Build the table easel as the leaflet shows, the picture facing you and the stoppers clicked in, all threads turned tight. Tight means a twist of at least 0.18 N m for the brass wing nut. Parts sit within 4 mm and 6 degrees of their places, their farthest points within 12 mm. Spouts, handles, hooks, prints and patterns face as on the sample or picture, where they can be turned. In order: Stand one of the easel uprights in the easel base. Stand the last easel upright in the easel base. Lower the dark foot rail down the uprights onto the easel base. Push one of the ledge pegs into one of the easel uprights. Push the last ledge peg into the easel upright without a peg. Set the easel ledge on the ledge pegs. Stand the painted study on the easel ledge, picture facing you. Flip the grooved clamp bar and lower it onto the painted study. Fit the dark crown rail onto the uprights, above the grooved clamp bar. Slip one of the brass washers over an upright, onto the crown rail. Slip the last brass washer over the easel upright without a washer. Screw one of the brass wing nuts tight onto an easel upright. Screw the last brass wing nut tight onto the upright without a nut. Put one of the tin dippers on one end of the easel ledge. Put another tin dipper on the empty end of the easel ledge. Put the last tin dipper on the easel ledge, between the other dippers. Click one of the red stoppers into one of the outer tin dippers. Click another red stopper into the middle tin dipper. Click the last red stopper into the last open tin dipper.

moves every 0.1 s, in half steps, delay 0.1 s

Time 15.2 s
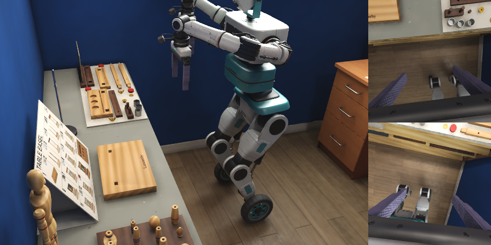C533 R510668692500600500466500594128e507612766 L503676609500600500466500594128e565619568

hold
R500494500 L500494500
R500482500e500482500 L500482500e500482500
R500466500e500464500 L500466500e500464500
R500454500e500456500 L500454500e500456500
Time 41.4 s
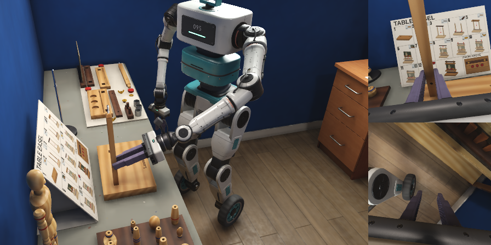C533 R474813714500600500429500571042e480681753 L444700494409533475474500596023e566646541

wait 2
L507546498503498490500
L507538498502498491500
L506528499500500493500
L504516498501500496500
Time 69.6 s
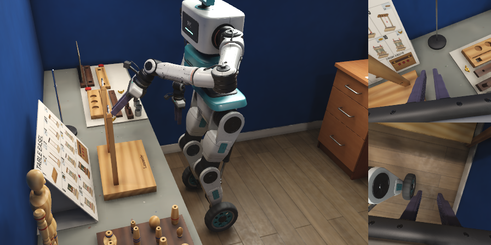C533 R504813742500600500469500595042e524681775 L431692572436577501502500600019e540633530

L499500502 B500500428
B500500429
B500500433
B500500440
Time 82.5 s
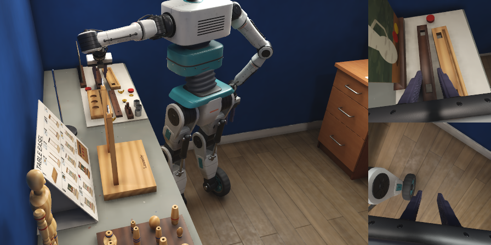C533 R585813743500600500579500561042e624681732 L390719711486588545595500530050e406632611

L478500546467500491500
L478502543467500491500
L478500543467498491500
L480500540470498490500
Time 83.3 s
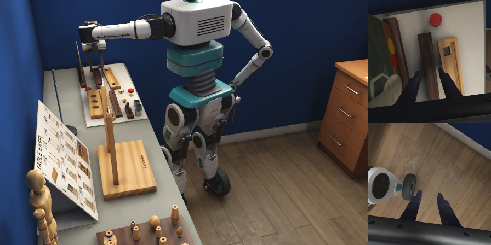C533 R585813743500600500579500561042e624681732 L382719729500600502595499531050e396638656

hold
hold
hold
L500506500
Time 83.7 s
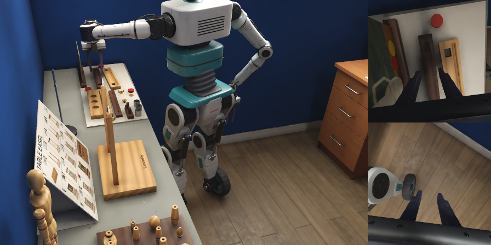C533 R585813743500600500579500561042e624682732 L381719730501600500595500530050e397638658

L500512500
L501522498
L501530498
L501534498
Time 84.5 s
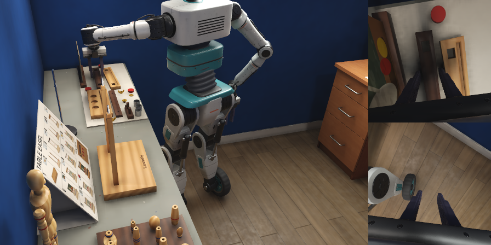C533 R585813743500600500579500561042e624682732 L382728730500600500595500531050e397642659

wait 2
L500500500500500500460
L500500500500500500460
L500500500500500500460
hold
L500500500500500500460
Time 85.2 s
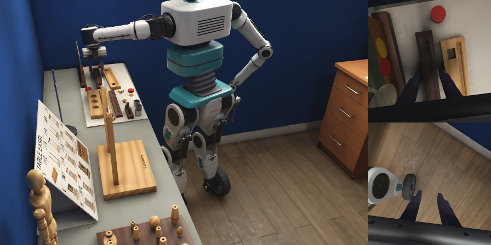C533 R585813743500600500579500561042e624682732 L382729730500600500595500531042e397642659

L500500500500500500490
L500496500500500500490
L500490500500500500490
L500478500
L502464501
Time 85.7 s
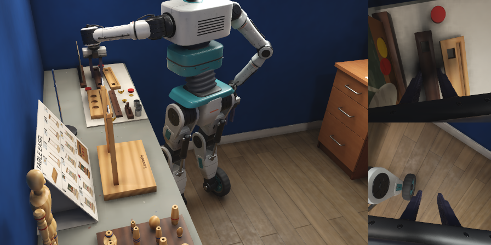C533 R585813743500600500579500561042e624682732 L382728730500600500595500530039e397642658

L504452501500496500500
L507444498498488499500
L512436497498480499500
L517434497500472500500
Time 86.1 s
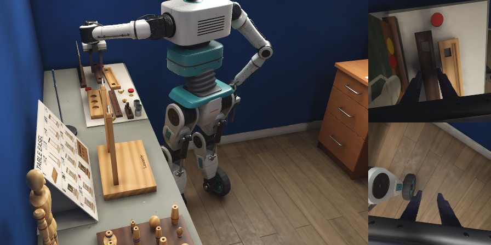C533 R585813743500600500579500561042e624682732 L383718730500600500594500535039e396638657

L520436497500466500500
L521436495500464500500
L522434497498464499500e498472496
L521434498498466499500e498470499
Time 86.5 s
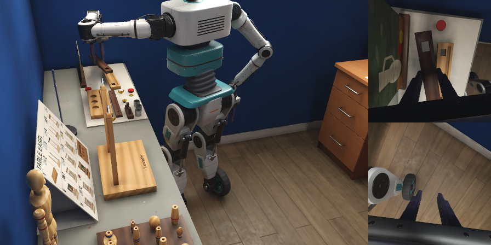C533 R585813743500600500579500561042e624682732 L386705729500600501584500553039e396633654

L521436498500466500500
L521436495500464500500
L521434495498464499500
L522434497498464499500
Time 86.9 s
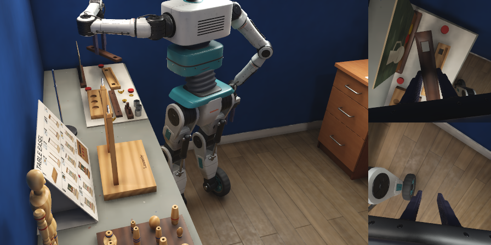C533 R585813743500600500579500561042e624682732 L391689728499600500564500577039e395627653

L522434497500464500500
L520434497500464500500
L521436498501466498500
L521436498501466498500
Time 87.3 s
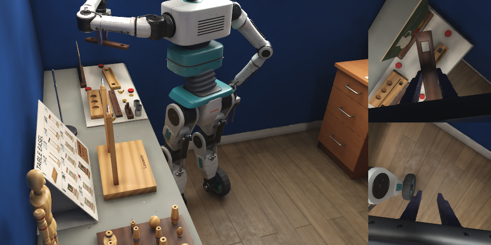C533 R585813743500600500579500561042e624681732 L396674728499600500540500591039e396622654

L521434495500464500500e505460504
L521434495498464499500e508448503
L522434497498464499500e510444503
L522436497500464500500e513442499
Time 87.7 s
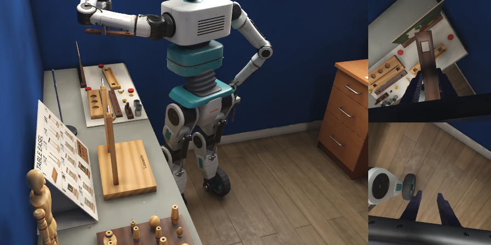C533 R585813743500600500579500561042e624681732 L401660727500600500514500599039e397614655

L521436495500464500500e516442499
L521434495500466500500e517446500
L521434498500466500500e520446500
L521434498501464498500e524440498
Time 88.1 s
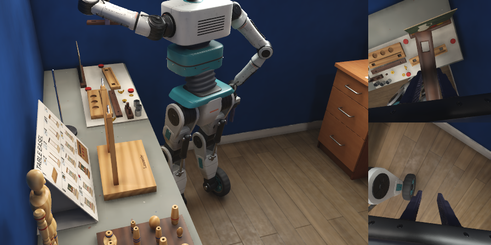C533 R585813743500600500579500561042e623681732 L406645726499600500486500599039e400601655

L520438497501466498500e528442496
L517446497500470500500e527450497
L514458498500478500500e521462498
L508472499500486500500e516472499
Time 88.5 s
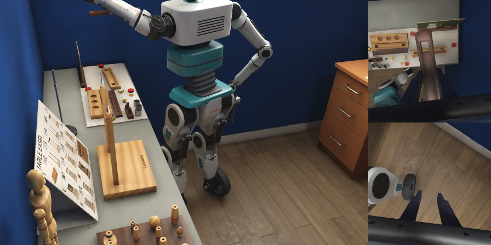C533 R585813743500600500579500561042e624682732 L410632725500600500461500592039e406589654

L504486498500492500500e510484500
L503494500
hold
hold
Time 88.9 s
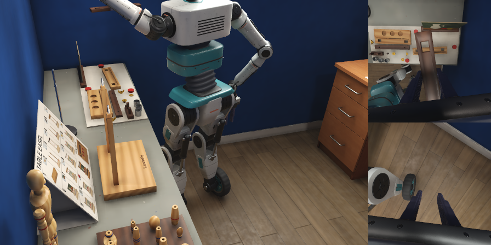C533 R585813743500600500579500561042e624682732 L411628725500600500455500589039e408585654

hold
B498500497
B494500489
B489500477
L502498501 B482501465
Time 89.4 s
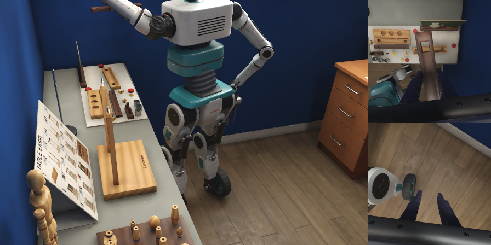C533 R588813740500600500581500559042e625681730 L413628727500600500457500590039e408585655

R501500498 B476501454
B472501445
B469502438
L502500501 B465502432
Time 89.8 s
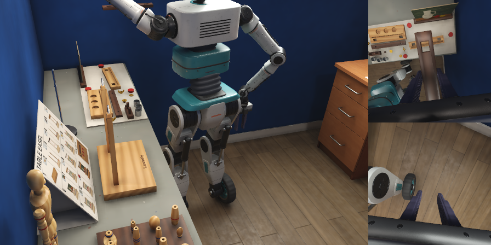C533 R603813721500600500589500546042e637681708 L428628734500600500471500596039e412585664

B463502427
R501500498 B462503425
B462503425
B464503427
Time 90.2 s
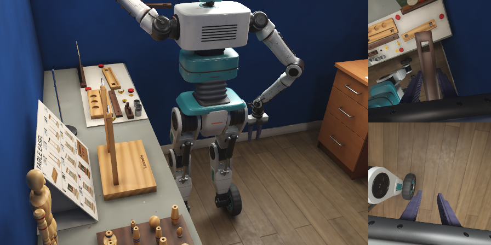C533 R619813689500600500597500525042e650681670 L453628741499600500493500600039e421585676

B466502432
B468502438
B472501445
B477501454
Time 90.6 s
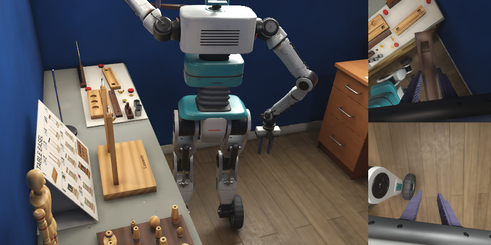C533 R628813657500600500600500505042e653681631 L475628743499600500514500599039e431585686

R499500502 L499500502 B483501465
B488501476
L497500500 B494500488
R500500503 L497500500 B499500498
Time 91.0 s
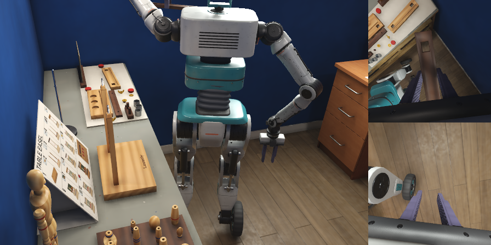C533 R629813642500600500600500495042e652681610 L486628742500600500524500597039e437585690

B501500506
R500500500 L499500502 B500500511
B500500516
B500500520
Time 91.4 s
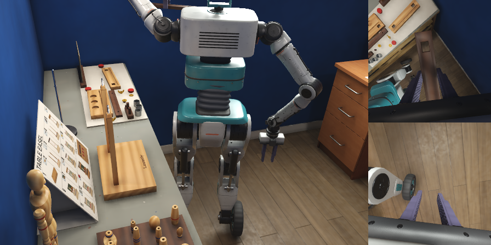C533 R629813644500600500600500497042e652681611 L483628741500600500521500598039e436585688

L500500500 B499500525
L498500499 B499500531
B500500536
B500500540
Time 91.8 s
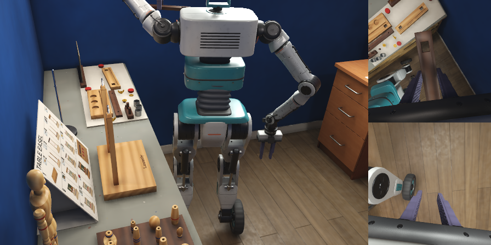C533 R627813651500600500600500506042e653681619 L473628735500600500513500599039e432585679

B500500544
R499500502 B500500548
B500500553
B500500557
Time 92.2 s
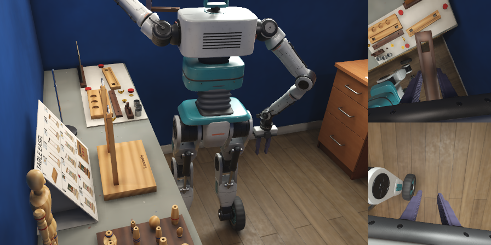C533 R623813663500600500598500520042e653682634 L459628724500600500499500600039e426585664

B500500560
L498498499500498500500 B500500564
B500500567
B500500570
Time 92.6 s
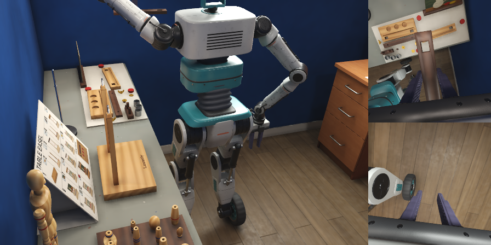C533 R615813678500600500592500538042e650682655 L442628706500600500479500598039e421585641

B500500573
B500500576
B500500578
B500500579
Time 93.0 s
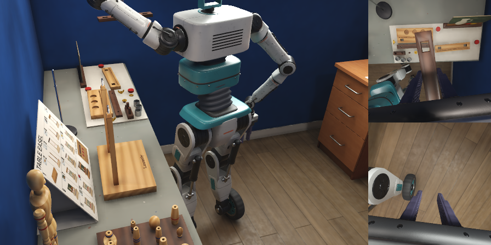C533 R602813693500600500581500558042e642682678 L427628681500600500457500590039e422585613

B500500581
B500500582
L501500498 B500500583
B500500584
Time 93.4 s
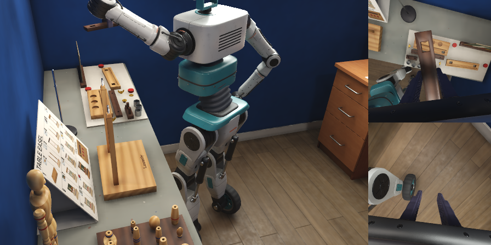C533 R584813706500600500564500577042e626682701 L418628650500600500436500577039e429585583

B500500585
B500500584
B500500584
B500500583
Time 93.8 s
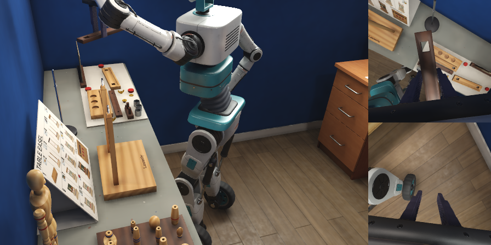C533 R562813713500600500542500591042e605682720 L417628616500600500418500557039e445585555

B500500582
B500500581
B500500580
B500500578
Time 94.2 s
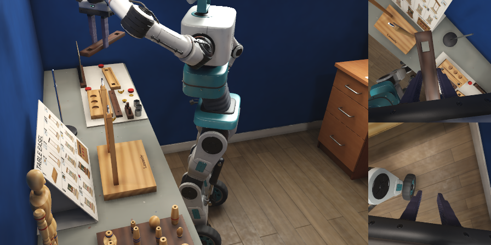C533 R540813716500600500517500598042e579682733 L424628585500600500406500535039e467585533

B500500576
B500500573
B500500570
B500500568
